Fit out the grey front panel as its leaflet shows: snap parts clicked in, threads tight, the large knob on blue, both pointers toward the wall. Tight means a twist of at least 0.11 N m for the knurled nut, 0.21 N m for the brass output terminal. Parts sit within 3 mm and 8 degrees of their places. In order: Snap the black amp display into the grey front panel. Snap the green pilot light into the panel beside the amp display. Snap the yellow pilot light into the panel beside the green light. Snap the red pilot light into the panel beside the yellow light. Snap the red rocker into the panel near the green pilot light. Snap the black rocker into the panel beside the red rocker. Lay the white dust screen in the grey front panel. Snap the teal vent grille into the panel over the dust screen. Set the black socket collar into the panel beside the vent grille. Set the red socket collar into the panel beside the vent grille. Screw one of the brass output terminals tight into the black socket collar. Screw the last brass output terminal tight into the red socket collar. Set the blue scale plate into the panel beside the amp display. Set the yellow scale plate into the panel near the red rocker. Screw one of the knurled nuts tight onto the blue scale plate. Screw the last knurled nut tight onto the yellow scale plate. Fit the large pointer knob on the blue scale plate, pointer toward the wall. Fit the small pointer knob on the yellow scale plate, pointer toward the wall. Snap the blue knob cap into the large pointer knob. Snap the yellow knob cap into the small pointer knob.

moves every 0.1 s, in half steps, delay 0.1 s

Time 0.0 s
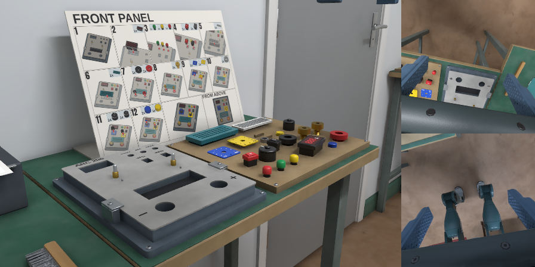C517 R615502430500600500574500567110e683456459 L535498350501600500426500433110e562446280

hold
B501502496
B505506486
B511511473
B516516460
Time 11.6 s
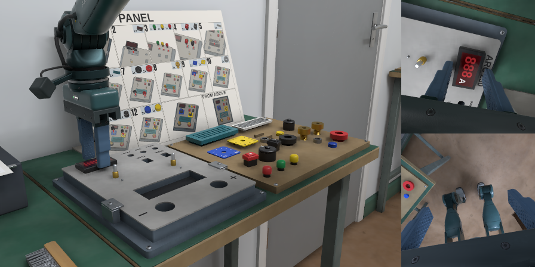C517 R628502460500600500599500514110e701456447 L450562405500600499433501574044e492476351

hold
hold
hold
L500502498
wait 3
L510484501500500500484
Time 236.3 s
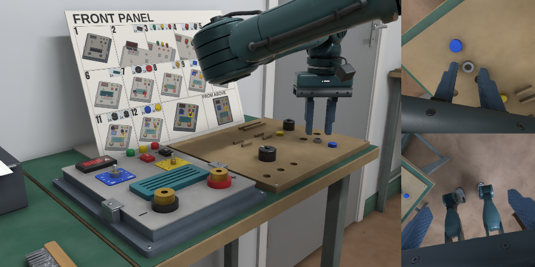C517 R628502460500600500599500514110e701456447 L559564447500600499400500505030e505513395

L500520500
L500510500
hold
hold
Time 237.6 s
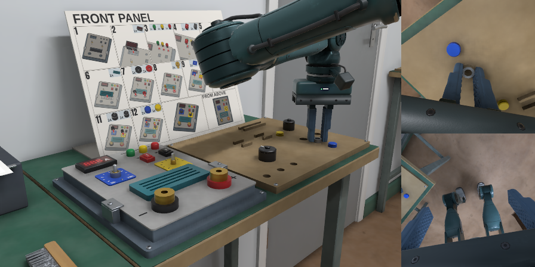C517 R628503460500600500599500514110e701456447 L557564445500600499400500502017e503512391

L431472461500470500500
L422476456500466500500
L422480456500464500500
L420484456498464500500
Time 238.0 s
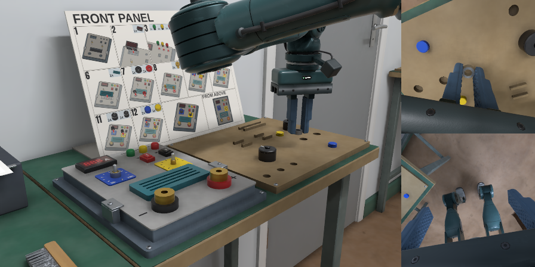C517 R628502460500600500599500514110e701456447 L542558437500600500402500479017e494503375

L421486458500466500500
L423486458500466500500
L422488456500464500500
L421490458500464500500
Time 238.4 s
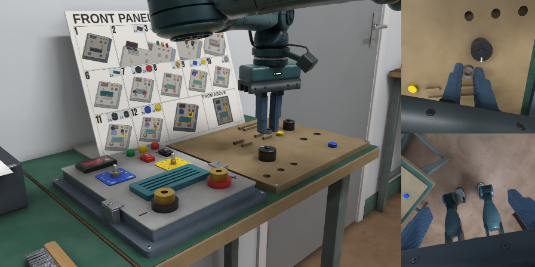C517 R628502460500600500599500514110e701456447 L524555428501600500412500453017e491490358

L421492458498466500500
L420492456498464500500
L422494456500464500500
L420496456500464502500e513456455
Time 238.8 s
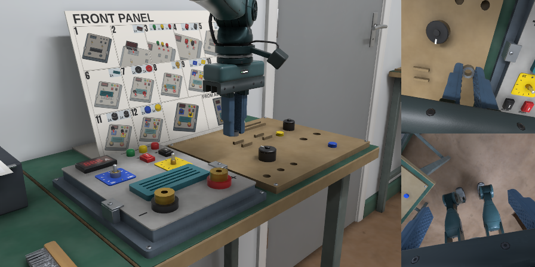C517 R628502460500600500599500514110e701456447 L506553418501600499428500431017e492477346

L422498456500466502500e515466457
L425500460500466500500
L431504461500470500500
L448508472500478500500
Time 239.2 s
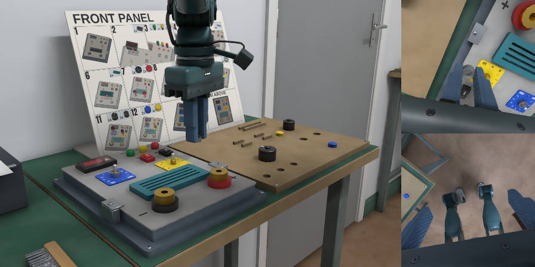C517 R628502460500600500599500514110e701456446 L490553409501600499448500414017e495470338

L466512480500484500500
L483508491
hold
L500500500
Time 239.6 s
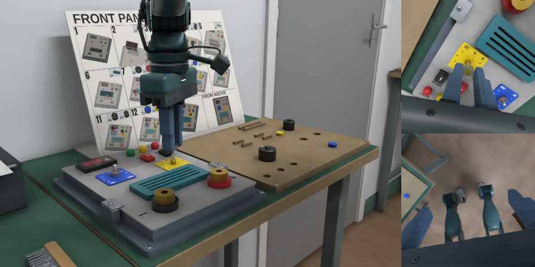C517 R628502460500600500599500514110e701456446 L483555405501600500457500410017e496469338

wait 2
L500504500
L500510500
L500516500
L500520500
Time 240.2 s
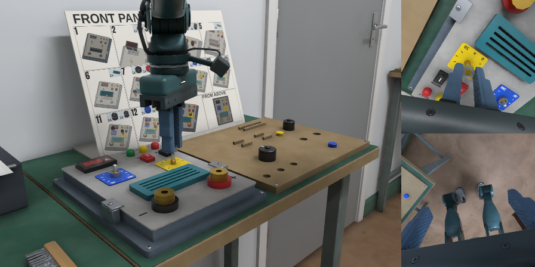C517 R628502460500600500599500514110e701456446 L483557405501600499457500410017e495470338

L500520500
L500518500
L500512500
L500504500
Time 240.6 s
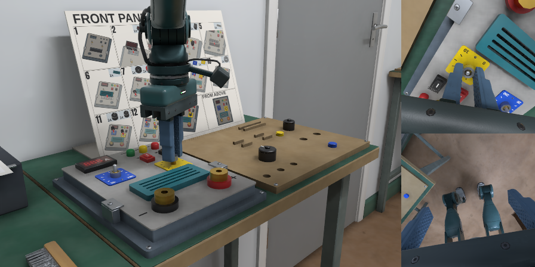C517 R628502460500600500599500514110e701456446 L483561405501600499457500410017e495471340

hold
hold
L498502500
L498504500500506500500
L498504500500530500500
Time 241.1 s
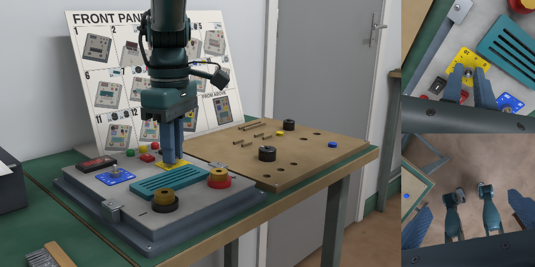C517 R629502460500600500599500514110e701456446 L483561405501600500455500411017e495471340

L498504500500560502500
L498504500500586502500
L498504500500602500500
L498504500500608500500
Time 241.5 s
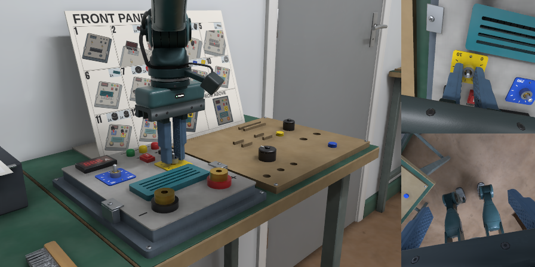C517 R629502460500600500599500514110e701456446 L483561405501600499413500451017e495471340

L498504500500610500500
L498504500500610500500
L498504500500610502500
L498504500500610502500
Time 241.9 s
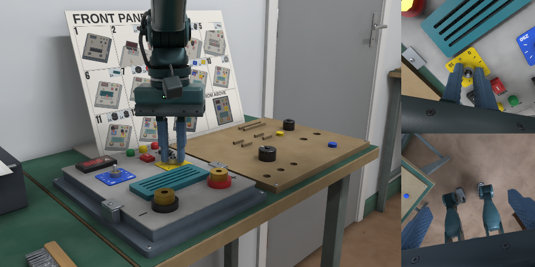C517 R629502460500600500599500514110e701456446 L483561405500600499405501531017e495471340

L498504500500610500500
L498504500500610500500
L498504500500610500500
L498504500500612500500e500506494
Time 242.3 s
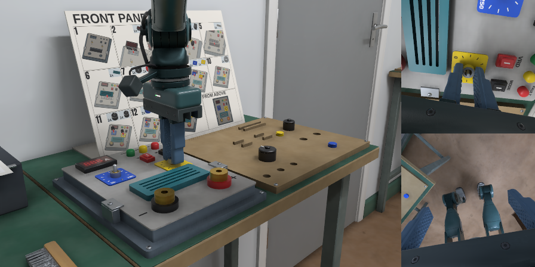C517 R629502460500600500599500514110e701456446 L484561405501600499459501591017e495471340

L498504500502610500500
L498504500500610500500
L498504500500610502500
L498504500502610500500
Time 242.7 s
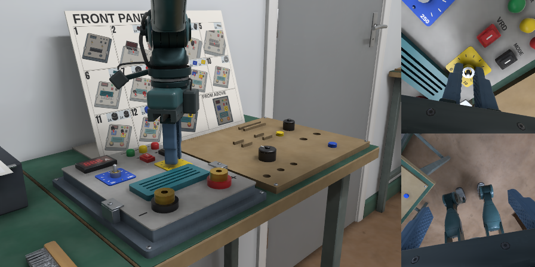C517 R629502460500600500599500514110e701456447 L484561405500600499539501592017e495472340

L498504500500608500500
L498504500500594500500
L498504500502576500500
L498504500502544500500
